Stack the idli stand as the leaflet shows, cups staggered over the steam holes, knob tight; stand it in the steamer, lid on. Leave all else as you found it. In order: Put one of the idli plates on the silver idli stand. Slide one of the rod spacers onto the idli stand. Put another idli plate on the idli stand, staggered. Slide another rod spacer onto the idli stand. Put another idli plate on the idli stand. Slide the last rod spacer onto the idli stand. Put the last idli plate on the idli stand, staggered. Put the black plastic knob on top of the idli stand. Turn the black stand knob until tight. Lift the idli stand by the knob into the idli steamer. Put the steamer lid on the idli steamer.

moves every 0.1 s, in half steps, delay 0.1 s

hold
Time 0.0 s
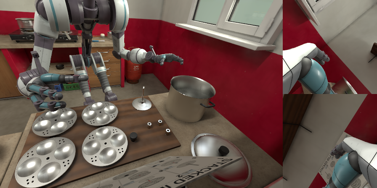C535 R454556331599488493492490401119t521486652i530630654m506630655e337628433 L561582469507498400402520492119t521513652i530370654m506370654e450613596

hold
Li501500500m501500500
Li503500500m502500500
Li503500500m503500500
Li503499500
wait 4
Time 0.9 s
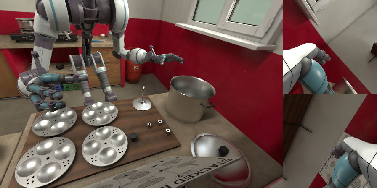C535 R454556331599488493492490401119t521486652i530630654m506630655e337628433 L561582469507499400402520492119t521514652i534370654m509370654e450613596

hold
Ri501500500m501500500
Ri503500500m502500500
Rm503500500
Ri503501500
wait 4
B496503497
B485510489
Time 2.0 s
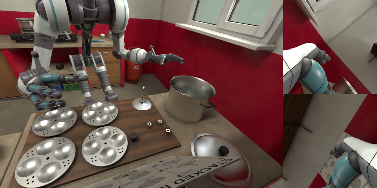C535 R454556331599488493492490401119t521486652i534630654m509630655e337628433 L561582469507499400402520492119t521514652i534370654m509370654e450613596

B472519480
B463525473
B461527472
B467523476
B480514485
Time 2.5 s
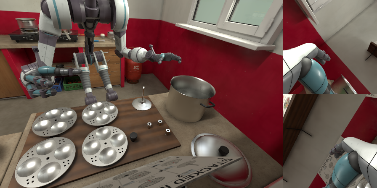C535 R442556345598488486485490402119t521486652i534630654m509630655e332628454 L558581475501498400402520499119t521514652i534370654m509370654e456613609

hold
hold
hold
hold
hold
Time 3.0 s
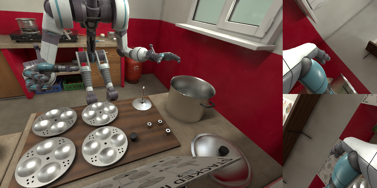C535 R438557349598488484482490402119t521486652i534630654m509630655e331628462 L557582476498499400402520502119t521514652i534370654m509370654e458613614

hold
hold
hold
hold
R507500500499498502500
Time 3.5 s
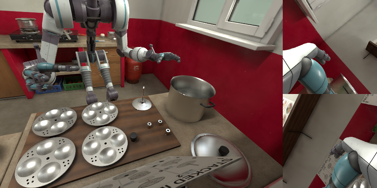C535 R438556349598488484482490402119t521486652i534630654m509630655e331628462 L557582477498499400402520502119t521514652i534370654m509370654e458613614

R515502498500496504500e500496484
R526506495500492507500e500494472
R537508492499488509500e499490462
R547510491497486512500e496482449
R553512489497484517500e494476439
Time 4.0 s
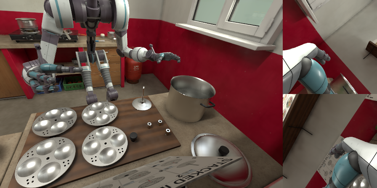C535 R443557349599492489488489401119t521486652i534630654m509630655e331627457 L557582477498498400402520502119t521514652i534370654m509370654e458613614

R559516491497480521500e492472430
R562518490496478523500e490466422
R562520490495476525500e489460417
R557524490493474528500e486452413
R553524489492472530500e486444410
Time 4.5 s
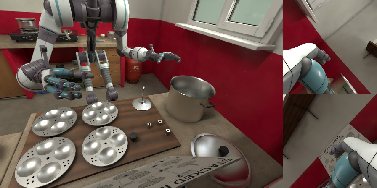C535 R458562347599509506507485401119t521486652i534630654m509630655e329619439 L557582477498498400402520502119t521514652i534370654m509370654e458613614

R545524487489470531500e484438409
R534526485489470531500e483432411
R521524480489472531500e479426413
R509522477489472531500e478420420
R496518475488474528500e477416426
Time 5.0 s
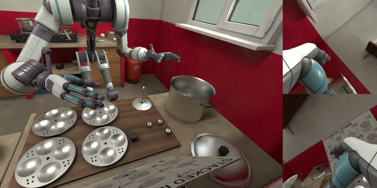C535 R468570345590534528535482408119t521486652i534630654m509630655e326604417 L557582477498498400402520502119t521514652i534370654m509370654e458613614

R484512472489474526500e474416434
R473508468488476523500e473416440
R465502465490478522500e473418447
R459498464492482518500e473420456
R453492465493484517500e473426463
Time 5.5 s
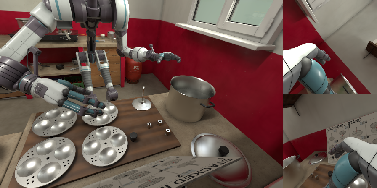C535 R463574338573555541558484420119t521486652i534630654m509630655e320584401 L557582477498498400402520502119t521514652i534370654m509370654e458613614

R450488466493484512500e473430470
R451486469492486509500e477440477
R455484471493490508500e480446483
R461486475496492507500e482456487
R467488481497494505500e485464491
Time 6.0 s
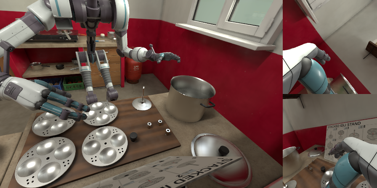C535 R450571330561565545569485429119t521486652i534630654m509630655e313568395 L557582477498498400402520502119t521514652i534370654m509370654e458613614

R474492485498496503500e490474494
R483490490497496501500e492482498
R491496495
hold
hold
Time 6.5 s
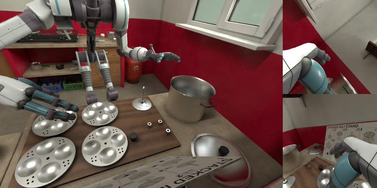C535 R444569327558567546572485432119t521486652i534630654m509630655e311562393 L557582477498499400402520502119t521514652i534370654m509370654e458612614

hold
R509514489499496502500t500503501i500496501m500497500 L488496477504502500500t500497501i500504501m500503500
R519532476496492502500t500506501i500493501m500493500 L475492452508504498500t500494501i500507501m500507500
R531552460494486506500t500509501i500491501m500490500 L462488422514508496500t500491501i500509501m500510500
R535566449493482508500t500511501i500490500m500489500 L454486405517510494500t500489501i500510500m500511500e489558396
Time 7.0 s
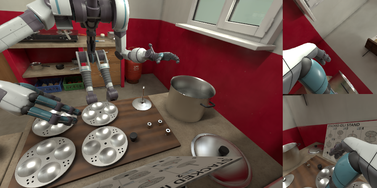C535 R447573324555569548574485435113t522491653i534624655m509625654e315563392 L554581471496502400402521504114t522509653i534376655m509375654e455618606

R542570446491480507500t500511500i500490500m500489500 L449484398519510495500t500489500i500510500m500511500e517548412
R543574447490480508500t500511500i500490500m500489500 L447484397519510495500t500489500i500510500m500511500e545532436
R543574447489480510500t500510500i500490500m500489500 L447484397521510496500t500490500i500510500m500511500e570524448
R543572447489480510500t500510500i500489500m500489500 L445484396521512496500t500490500i500511500m500511500e587518451
R542572448490480508500t500511500i500489500m500489500 L445490393521512496500t500489500i500511500m500511500e591518445
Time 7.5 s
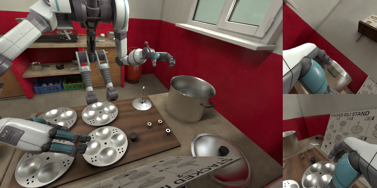C535 R456591311541575552586487450080t522507653i534608655m509608654e339568383 L540577445488518402404523516080t522493653i534392655m509392654e460629585

R538566451491482507500t500510500i500489500m500489500 L445492393520512493500t500490500i500511500m500511500e596514436
R531552460491486507500t500509500i500489500m500489500 L447492394520512493500t500491500i500511500m500511500e583516419
R521536473492490505500t500509500i500489500m500489500 L447494394519512495500t500491500i500511500m500511500e565518399
R510518487t500509500i500489500m500489500 L445496393521512496500t500491500i500511500m500511500e548516384
Rt500509500i500494500m500495500 L441496391522512494500t500491500i500506500m500505500e565506390
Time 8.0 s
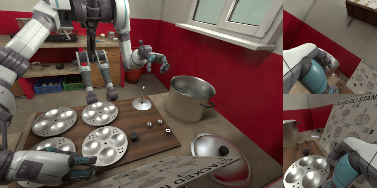C535 R463605301531579552592488463048t521522653i534590655m509590655e365564377 L527576419481534408407523528048t522478654i534410655m509410655e478634565

Rt500509500i500495500m500495500 L443494392520512493500t500491500i500505500m500505500e581494395
Rt500505499i499495499m500496499 L447498394519510495500t500494499i499505499m500504499e568492389
Rt500499500i500498500m500499500 L447498394521510496500t500500499i500502500m500501500e551488379
R501498498t500501500m500499500 L444496390521512496500t500499500m500501500e568476382
Rt500507499i500497499m500497499 L446496391519512495500t500494499i500503499m500503499e566468384
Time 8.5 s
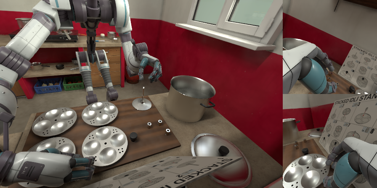C535 R463605301531580552592489463033t521530653i533583655m509584654e366564377 L512576392475551418411521540032t522469653i533417655m509416654e492634537

Rt501518496i499492498m500492498 L448498392519512495500t501483497i499508498m500508498e569460387
Rt500501500i500501500m501500500 L445498393519512495500t500500501i500499500m500499500e561452385
Rm500503501 L445498393519510495500t500505501m500497501e550448383
L447510394521510496500e550444392
L447524397519510495500e549442406
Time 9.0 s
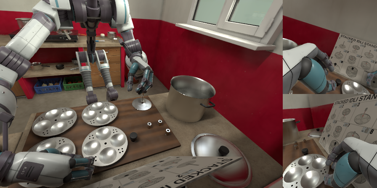C535 R463605301531580552592489463027t522535653i534582654m509582654e366564377 L498576366470565430416517551028t522465653i534417654m509417654e507624507

L457552412516510496500e546450439
Rt500499500 L465580430513508498500e519474467
L480598456507506500500e497502501
L488602477e484520523
L497590494502500501500e483524532
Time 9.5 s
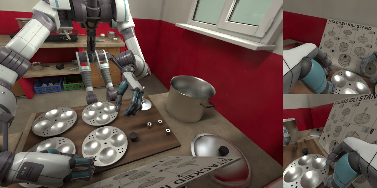C535 R463605301531580552592489463030t521533653i534583655m509583654e366564377 L489593348468573440420513559030t522467653i534417655m509417654e514614493

L500568500500500500500e488518528
L499538502
hold
hold
hold
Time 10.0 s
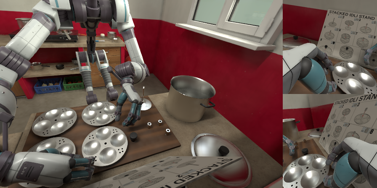C535 R463605301531580552592488463030t521533653i534583655m509583654e366564377 L488605348468573440420514559030t522467653i534417655m509417654e511618498

R503520502499500502500 L494516490
R506536506 L490530482
R509540512 L485534477501500503500e492500490
R508524514 L487520478e507490488
R509510517 L491506481e516484484
R508506518 L491502483e516486484
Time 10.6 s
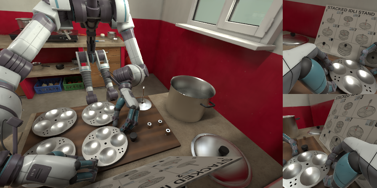C535 R465611303530580551592489463030t521533653i534583655m509583654e367567378 L486610344467573440420512559030t522467653i534417655m509417654e510618496

R510506515 Le510490487
Rt504499501 L492502490m501499501
Rt505499501m501500501
Rt506499501m501501501 Lt502499501
Rt507499501 Lm502498502
R506508506t508499501m501501501 L495502497t503499501
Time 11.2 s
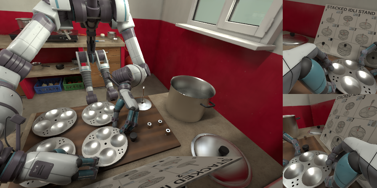C535 R465611304530581551592489463029t518533653i534583655m508583654e365567379 L486610342468573440420512558030t520468653i534417655m508418654e513616495

R501508498 L498504503
R500508496t508500501 L499504506
Rm501501500 L499506502t503500500
R504506505t505501501 L496504495
R509506512 L494504487
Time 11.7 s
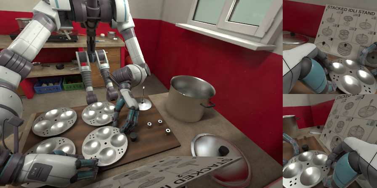C535 R465611303530581551592489463032t523531654i534583655m510583655e367567378 L486610344468573440420513559030t522467654i534417655m510416655e513616496

R511504516m499501500 L490504485
Rt504502500m499500500
Rt506502500 Lt502499499m501499500
R510508511t507503500
hold
R510504511 L490500489t503499500
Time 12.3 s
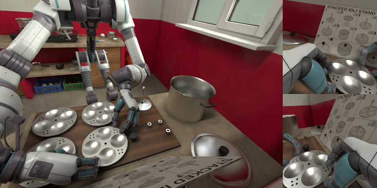C535 R465611304529581551592489463032t520531654i534583655m509583654e366567379 L486610343468573440420512558031t521468653i534417655m509417654e512616495

R510480511t508504499 L491478492t502500500m500499501
R512452512502500501500 L492450493499502502500t501500501e509484477
R517426522502500501500 L496424502e519478476
R521418536503500502500t507505499e471480494 L504416516501502503500e525478482
R526430550t502503500e463490499 L516426532501504503500e531484499
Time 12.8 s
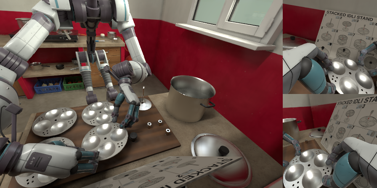C535 R466601305529581551592491463029t526533653i534583655m508582653e363565378 L486600343468573440420512558034t517471653i534417655m508418654e514614492

R530442559503500499500t496500500 L526438543501504503500t505496499i500501500m501500500e536486517
R534456569503500499500t495498501m502502502 L533454554e540490531
R537460575503502499500t495498500 L536458561499502502500m500501500
R539466583 L539464567499504502500t506494500
R541466587503502499500 L542464571
